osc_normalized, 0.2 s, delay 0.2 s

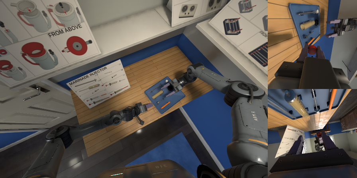R 430 -294 148, -26 82 -51, -95 -31 0, 63. L 345 -148 135, 27 -82 -50, -9 -54 84, 30. Base. Head -9 69. Camera 215 -8 873, 36 -5 -93, -15 -99 0

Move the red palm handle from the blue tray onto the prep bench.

[0.064, -0.107, -0.049, -0.221, -0.065, 0.000, -0.33, -0.053, 0.026, -0.064, 0.224, 0.000, -0.074, 0.99, 0.000, 0.000, 0.000, 0.000, 0.000]
